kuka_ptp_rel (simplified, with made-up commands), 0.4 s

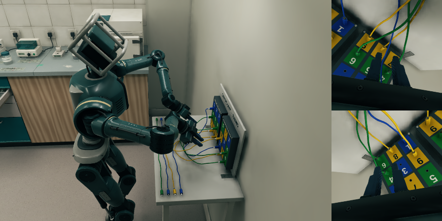R joints 97 35 -115 116 -142 69 -55, 526 -120 155, 71 -1 -71, 32 90 31, 21. L joints 96 30 -120 113 -148 64 -51, 527 95 124, 72 -6 -69, -24 91 -32, 21. Torso joints 450. Base. Camera 272 -1084 1016, 6 82 -56, 100 -7 1

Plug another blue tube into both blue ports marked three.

R: PTP_REL {A1 0.95, A2 2.64, A3 0.08, A4 6.68, A5 5.33, A6 14.64, A7 9.53}
L: PTP_REL {A1 2.67, A2 1.82, A3 0.40, A4 6.87, A5 8.51, A6 15.40, A7 8.58}
SET_torso({t1 -0.9})
